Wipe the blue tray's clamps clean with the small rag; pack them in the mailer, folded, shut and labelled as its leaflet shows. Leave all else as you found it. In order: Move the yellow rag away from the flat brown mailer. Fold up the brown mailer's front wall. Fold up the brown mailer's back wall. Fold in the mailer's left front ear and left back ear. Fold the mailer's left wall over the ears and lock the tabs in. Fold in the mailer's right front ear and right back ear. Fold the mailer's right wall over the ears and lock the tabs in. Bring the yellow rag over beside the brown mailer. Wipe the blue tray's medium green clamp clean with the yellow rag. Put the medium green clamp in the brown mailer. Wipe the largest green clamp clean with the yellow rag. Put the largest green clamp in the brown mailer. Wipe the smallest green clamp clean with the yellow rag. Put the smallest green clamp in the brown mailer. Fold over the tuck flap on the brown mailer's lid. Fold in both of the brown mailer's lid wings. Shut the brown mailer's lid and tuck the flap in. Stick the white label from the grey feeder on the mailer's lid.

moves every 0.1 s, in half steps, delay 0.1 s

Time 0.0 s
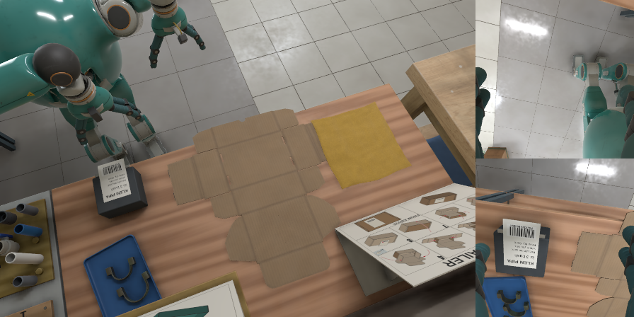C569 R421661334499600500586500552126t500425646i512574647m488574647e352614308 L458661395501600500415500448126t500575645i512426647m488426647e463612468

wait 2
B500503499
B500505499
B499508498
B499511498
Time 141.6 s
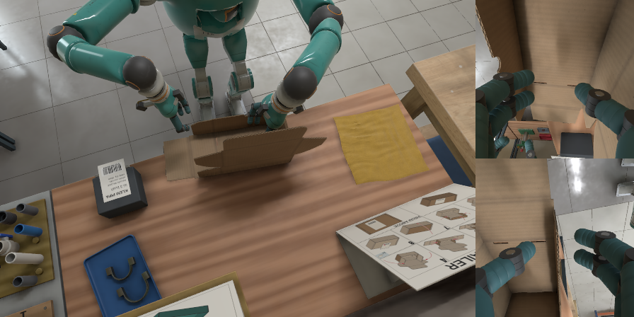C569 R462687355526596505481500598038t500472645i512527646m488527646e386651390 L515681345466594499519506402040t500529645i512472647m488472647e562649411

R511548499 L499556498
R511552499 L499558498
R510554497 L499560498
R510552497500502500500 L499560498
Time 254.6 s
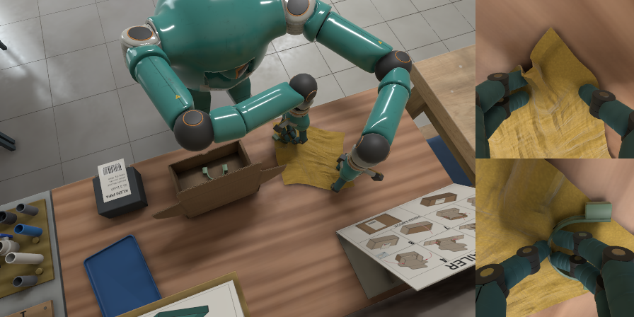C569 R545710352506599487436513575000t500487646i512506644m488502644e478643323 L581709319500600500450500413048t500532644i512468646m488466646e611663386

hold
hold
R496498506500498504500
R502484499497498508500
R523480473495500509500
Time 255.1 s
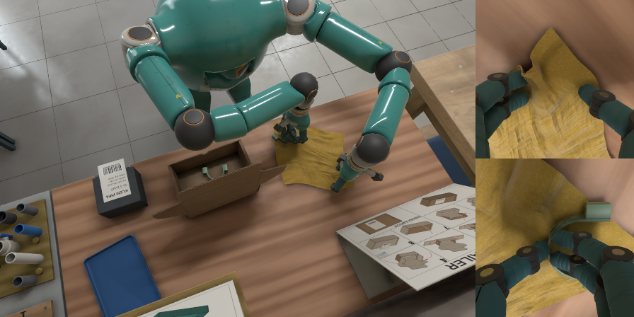C569 R545709352504599486435513575000t500488646i512506645m488502644e478642324 L581709319500600500450500413048t500532644i512468646m488466646e611663386

R543484448493502512500
R557498430491502513500
R557512430492502511500
R535520454494500505500
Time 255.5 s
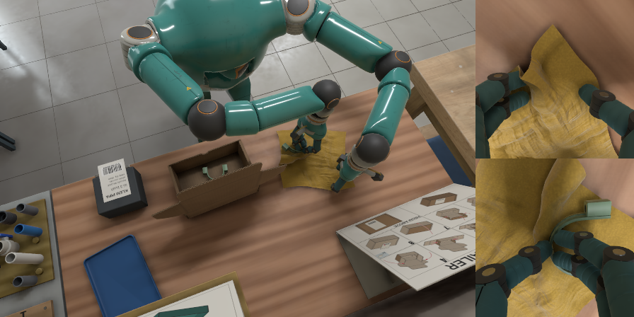C569 R555707340495598481435511575000t500490646i512507645m488505645e485641329 L582709319500600500450500413048t500532645i512468646m488467646e611663386

R509520487
R477514527
R452510561
R442506577
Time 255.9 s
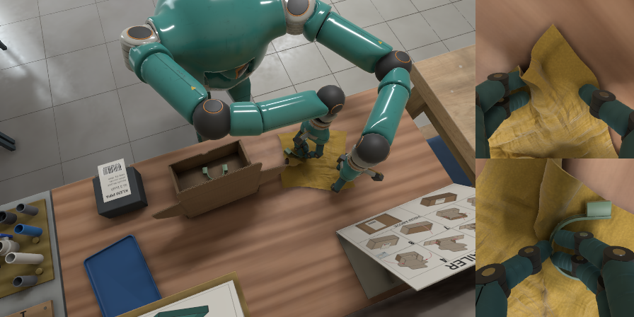C569 R554709341494598479435512575000t500489646i512508645m488504644e488643331 L582709319500600500450500413048t500532645i512468646m488467646e611663386

R444504572
R465496542505500497500
R494486505510500493500
R525484465514498487500
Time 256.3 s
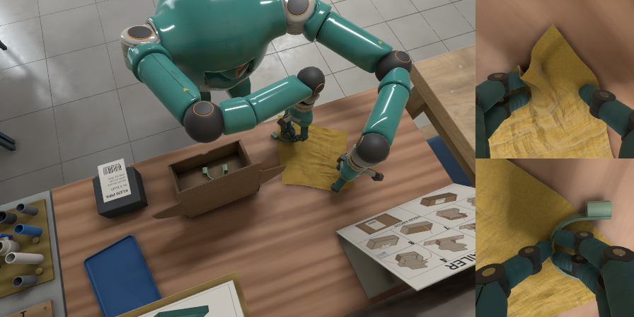C569 R545708353497598482435512575000t500490646i512508645m488504644e483641327 L582709319500600500450500413048t500533645i512469646m488467646e611663386

R546488435517496480500
R555502422519496480500
R553514425517496480500
R533520453511498486500
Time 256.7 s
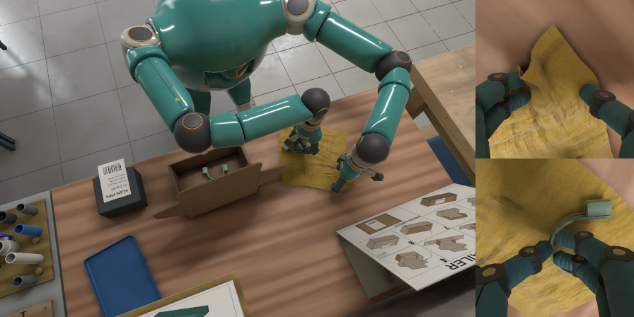C569 R554707340511599494435511575000t500490646i512508645m488505645e478645323 L582709319500600500450500413048t500533645i512468646m488467646e611663386

R507520488
R479514530
R455510562e476490487
R441508575e477484489
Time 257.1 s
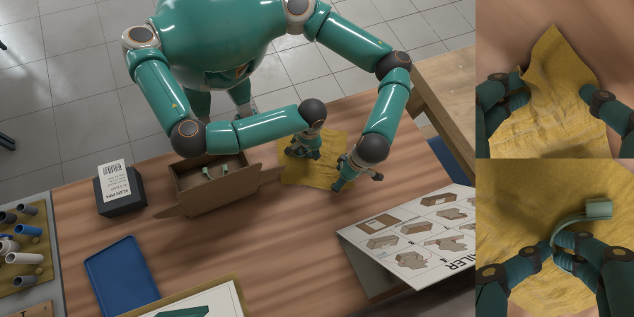C569 R554709341515599497435512575000t500490646i512507645m488506645e475648321 L582709319500600500450500413048t500533645i512469646m488467646e611663386

R442504573501500502500t500524487i500487495m500484492
R465496542499500503500
R494488505496502506500
R526484467495502509500
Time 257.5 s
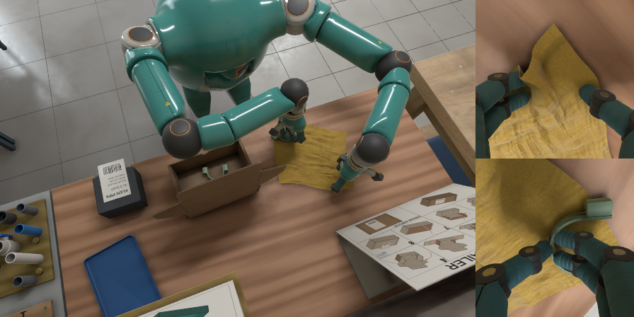C569 R545708353514599496435513575000t500490646i512507645m488505645e471645319 L582709319500600500450500413048t500533645i512469646m488467646e611663386

R551488440492502511500
R560504426490502512500i500485493
R557518430492502511500
R536522456
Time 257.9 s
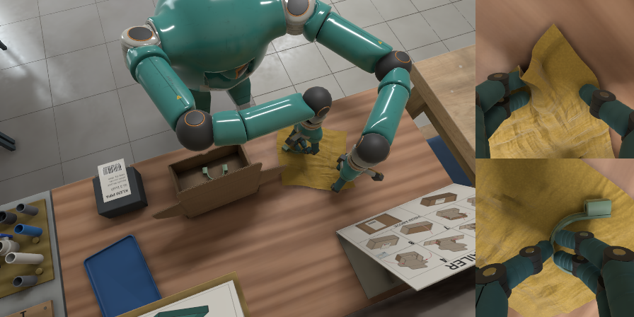C569 R555707340506599490435511575000t500490645i512508646m488506645e479644324 L582709319500600500450500413048t500533645i512469646m488467646e611663386

R508520489496500502500
R476514529
R454508560
R441508575
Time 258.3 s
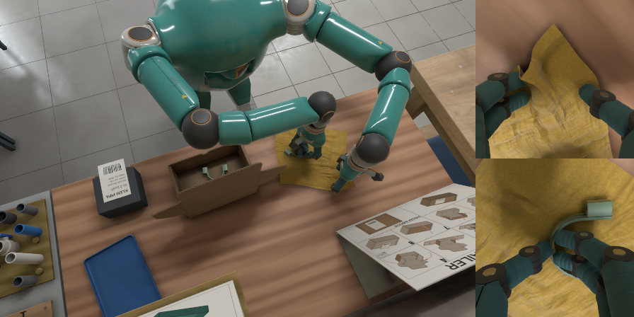C569 R554709341504599488435512575000t500490646i512508645m488505645e482645325 L582709319500600500450500413048t500533645i512469646m488467646e611663386

R443508575
R465508546
R486508516
hold
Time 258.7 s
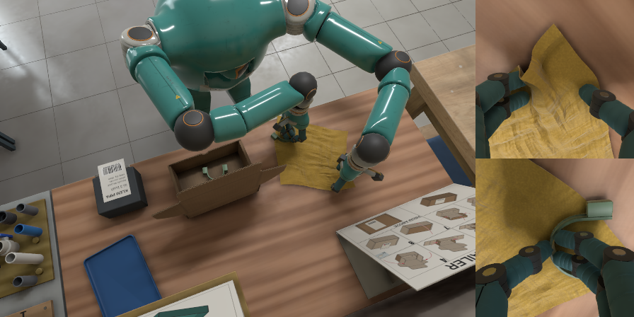C569 R545709353505599488435513575000t500490646i512508645m488505645e478643323 L582709319500600500450500413048t500533645i512469646m488467646e611663386

hold
hold
R514496502502500504500
R530486497504500507500
R542482468503500512500
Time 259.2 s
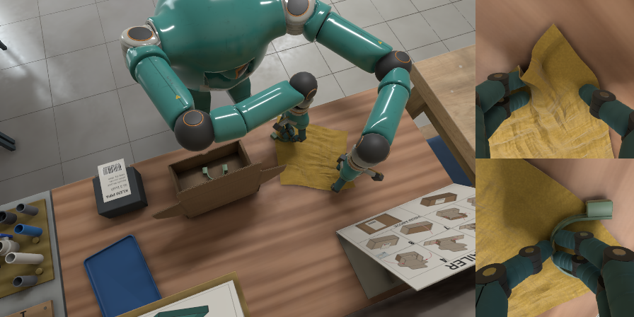C569 R545709353503599488435511575000t500490646i512508645m488505645e479643324 L582709319500600500450500413048t500533645i512469646m488467646e611663386

R549486436505502515500
R551502422505502515500
R547518424503500516500
R530524452503500510500
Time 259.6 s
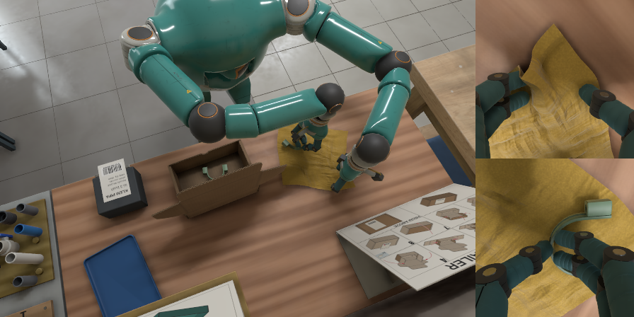C569 R555706343493599492435501576000t500490646i512508645m488505645e487644330 L582709319500600500450500413048t500533645i512469646m488467646e611663386

R509524487
R481516529
R460512564
R452510579
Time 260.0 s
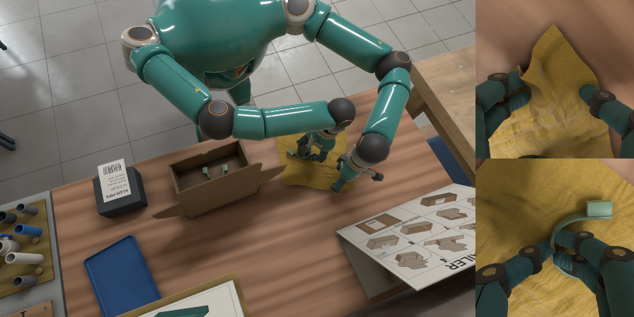C569 R556709340489599493435498576000t500490646i512508645m488505644e490647332 L582709319500600500450500413048t500533645i512469646m488467646e611663386

R451508577
R470496548504500498500
R494484505506500495500
R522482463509500491500
